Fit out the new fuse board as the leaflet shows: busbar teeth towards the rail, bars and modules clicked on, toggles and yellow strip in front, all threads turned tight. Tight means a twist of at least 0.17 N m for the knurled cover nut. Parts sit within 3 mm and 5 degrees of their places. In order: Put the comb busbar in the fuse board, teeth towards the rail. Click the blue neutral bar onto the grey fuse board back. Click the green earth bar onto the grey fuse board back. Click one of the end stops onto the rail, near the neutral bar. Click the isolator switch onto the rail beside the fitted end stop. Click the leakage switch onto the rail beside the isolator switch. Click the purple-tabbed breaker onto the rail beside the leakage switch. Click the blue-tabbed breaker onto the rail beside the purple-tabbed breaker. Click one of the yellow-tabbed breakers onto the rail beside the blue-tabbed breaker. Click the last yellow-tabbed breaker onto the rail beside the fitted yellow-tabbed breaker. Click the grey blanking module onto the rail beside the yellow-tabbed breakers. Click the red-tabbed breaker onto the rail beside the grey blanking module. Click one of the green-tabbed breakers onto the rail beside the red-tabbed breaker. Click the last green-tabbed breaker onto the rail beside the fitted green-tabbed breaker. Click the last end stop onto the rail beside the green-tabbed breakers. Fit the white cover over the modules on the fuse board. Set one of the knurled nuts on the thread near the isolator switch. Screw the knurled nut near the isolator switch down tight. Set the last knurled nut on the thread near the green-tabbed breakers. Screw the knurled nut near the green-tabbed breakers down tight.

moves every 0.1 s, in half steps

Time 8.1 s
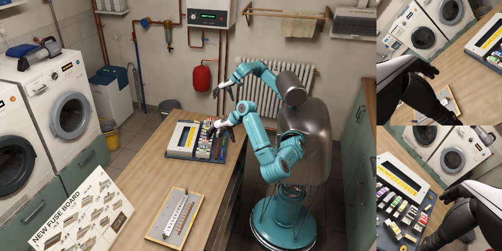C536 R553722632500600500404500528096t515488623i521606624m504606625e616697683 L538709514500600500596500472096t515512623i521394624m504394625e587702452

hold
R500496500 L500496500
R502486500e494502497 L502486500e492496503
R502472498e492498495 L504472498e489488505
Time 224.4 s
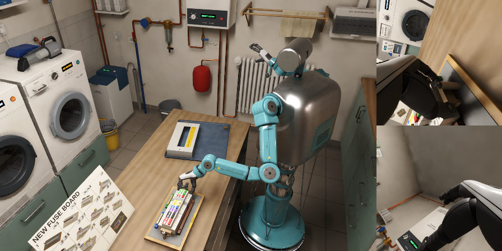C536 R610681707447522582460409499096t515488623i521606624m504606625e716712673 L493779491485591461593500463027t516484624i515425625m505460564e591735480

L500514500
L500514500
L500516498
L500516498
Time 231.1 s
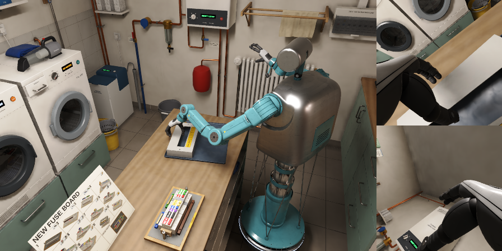C536 R610681707447522582460409499096t515488623i521606624m504606625e716712673 L477777612511599498598489481074t515497624i521409626m504409625e539736550

L500520500
hold
hold
L500498498t500495500i500502500m500503500
L500498498500498500500t500493500i500504500m500505500
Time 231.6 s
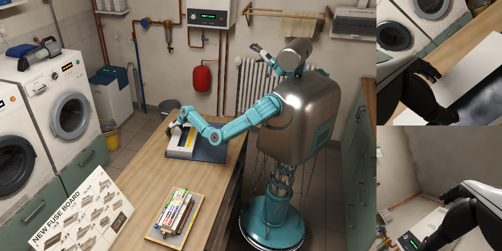C536 R610681707447522582460409499096t515488623i521606624m504606625e716712673 L477778612510599498598489481073t515497624i521409626m504409625e540736550

Li500504500m500505500
Lt500494500i500504500m500505500
Lt500495500i500504500m500505500
Lt500495500i500504500m500505500
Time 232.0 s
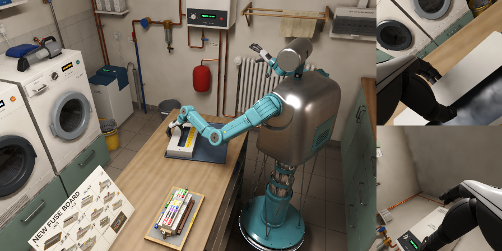C536 R610681707447522582460409499096t515488623i521606624m504606625e716712673 L477778612510599498598489482059t516489624i521414626m504416625e540736550

Lt500496500i500505500m500505500
Lt500501500i500505500m500501500
Li500505500
Lt500492500m500503500
Lt501472495i500515498m500509498
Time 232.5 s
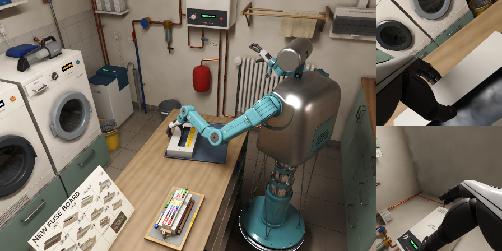C536 R610681707447522582460409499096t515488623i521606624m504606625e716712673 L477778612510599498598489482055t515489624i521419626m504418625e540736550

Lt503456487i499525494m500515496
Lt506454485i499529493m500516496
hold
hold
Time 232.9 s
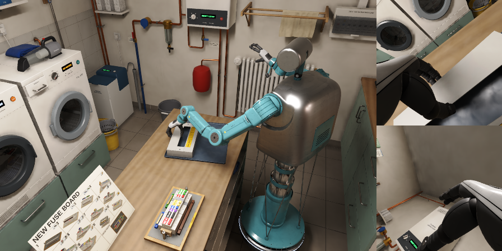C536 R610681707447522582460409499096t515488623i521606624m504606625e716712673 L477778612510599498598490482051t516485624i521420625m504419625e540736550

hold
hold
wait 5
L498474500
L498446500
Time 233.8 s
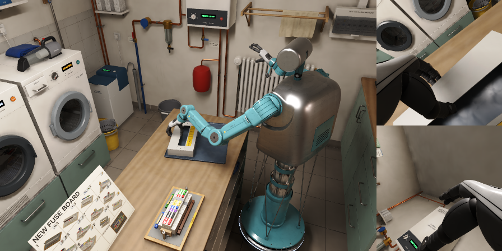C536 R610681707447522582460409499096t515488623i521606624m504606625e716712673 L476775612510599498598490482050t518485625i520420625m504420625e540736550

L500420500
L502408500
L500402500
L498406496
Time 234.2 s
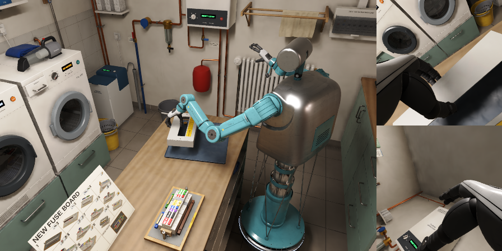C536 R610681707447522582460409499096t515488623i521606624m504606625e716712673 L476756612510600499598490482050t518485625i520420625m504420625e536731551

L489418473500502502500e473472485
L478434443
L467460412502504504500
L464480391502504504500
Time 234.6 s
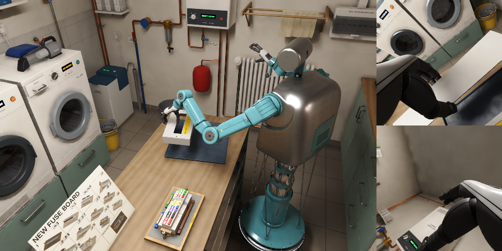C536 R610681707447522582460409499096t515488623i521606624m504606625e716712673 L471744598507600499598493480050t519485625i520420625m504420625e531728544

L465490379502504504500
L467492378501504506500
L471494376499504506500
L475494377499504506500
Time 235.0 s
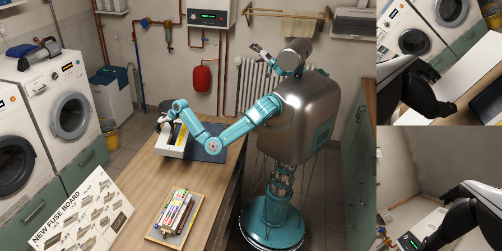C536 R610681707447522582460409499096t515488623i521606624m504606625e716712673 L464743571502600500597498477050t519485625i520420625m504420625e532728523

L479496375502504504500
L486498374502504504500
L490498374501504506500
L494496375501504506500
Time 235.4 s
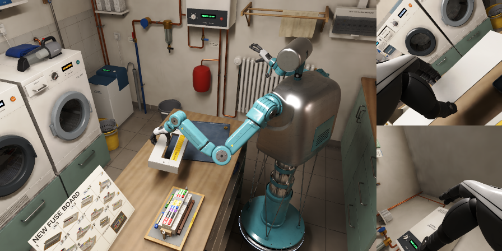C536 R610681707447522582460409499096t515488623i521606624m504606625e716712673 L460743544497600502596503473050t519485625i520420625m504420625e539729505

L498498375499504506500
L502500373499504506500
L508502372501504506500
L512502373501502506500
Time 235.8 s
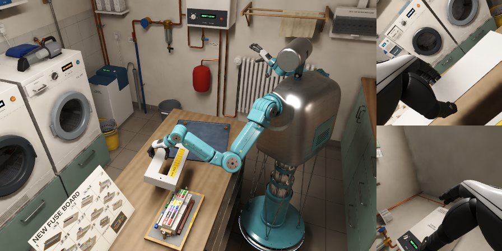C536 R610681707447522582460409499096t515488623i521606624m504606625e716712673 L461743517492600504595509470050t519485625i520420625m504420625e548730495

L516502375499502506500
L520502375499504506500
L524504376502504504500
L527504378502504504500
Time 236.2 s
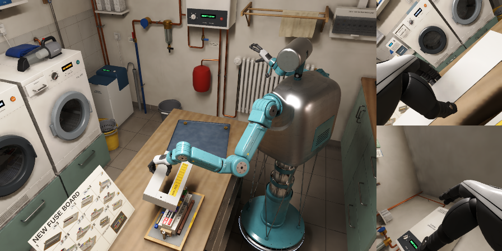C536 R610681707447522582460409499096t515488623i521606624m504606625e716712673 L465744490487599505594514468050t519485625i520420625m504420625e555731489

L528506386500504504500
L529506399500502504500
L525504418500502504500
L520502442500502502500
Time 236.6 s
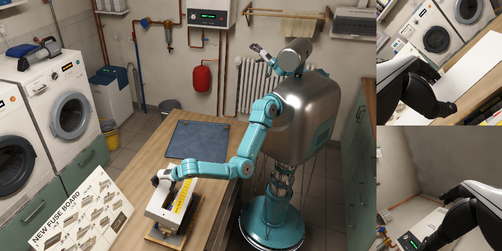C536 R610681707447522582460409499096t515488623i521606624m504606625e716712673 L471745470484598507592518465050t519485625i520420625m504420625e559728484

L511500469
L503498490
hold
hold
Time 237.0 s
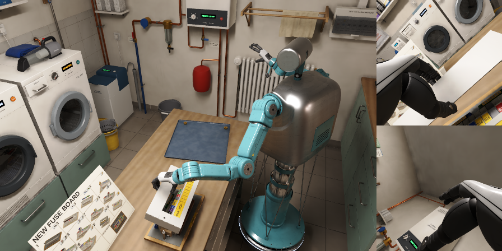C536 R610681707447522582460409499096t515488623i521606624m504606625e716712673 L471745467484598507592518465050t519485625i520420625m504420625e559727483

L502522498498506500500
L502546496496512500500
L502564496498510498500
L502568500
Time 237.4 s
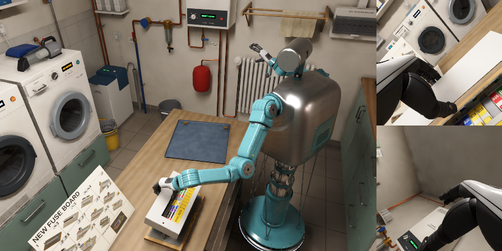C536 R610681707447522582460409499096t515488623i521606624m504606625e716712673 L472756467485599506590517459050t519485625i520420625m504420625e560729484

L502556500
L500536500
L500516500
hold
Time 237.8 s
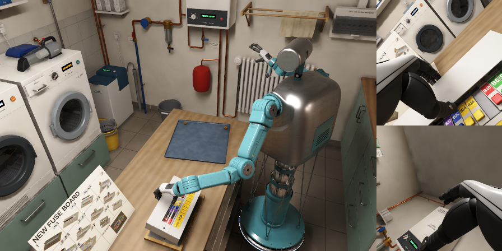C536 R610681707447522582460409499096t515488623i521606624m504606625e716712673 L472763467485599506590517459050t519485625i520420625m504420625e560731485

hold
hold
L500502500
L500508500500500502500
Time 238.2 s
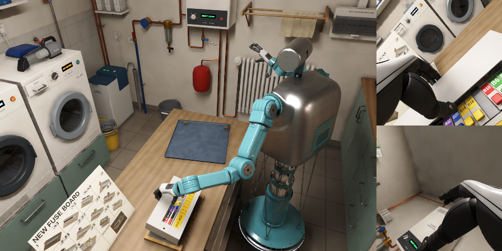C536 R610681707447522582460409499096t515488623i521606624m504606625e716712673 L472763467484599506590517459050t519485625i520420625m504420625e560731486

L500510502
L498508502
L498506502
L498504500
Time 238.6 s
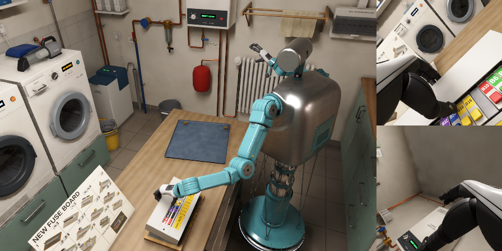C536 R610681707447522582460409499096t515488623i521606624m504606625e716712673 L471765467483598506590518459050t519485625i520420625m504420625e560732486

L498502500
L496500502
hold
L498500500
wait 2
